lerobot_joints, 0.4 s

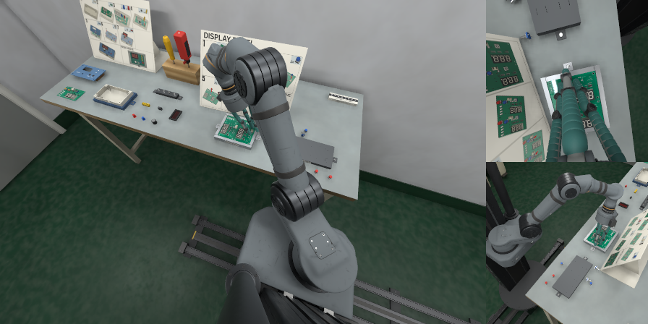R joints -44 -5 39 81 -44 93 87, 460 309 41, 1 -40 -92, -87 -45 19, 25. Torso joints 621. Base. Camera 1 190 635, 44 15 -88, 33 -94 0
{"j1.pos": -43.5, "j2.pos": -4.9, "j3.pos": 39.2, "j4.pos": 81.2, "j5.pos": -44.1, "j6.pos": 93.3, "j7.pos": 86.9, "grip.pos": 20, "t1.pos": 620.7, "forward.pos": 0.0, "left.pos": 0.0, "turn_left.pos": 0.0}

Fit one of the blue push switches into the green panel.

{"j1.pos": -43.4, "j2.pos": -5.0, "j3.pos": 37.0, "j4.pos": 80.7, "j5.pos": -45.5, "j6.pos": 96.4, "j7.pos": 84.4, "grip.pos": 20, "t1.pos": 620.8, "forward.pos": 0.0, "left.pos": 0.0, "turn_left.pos": 0.0}
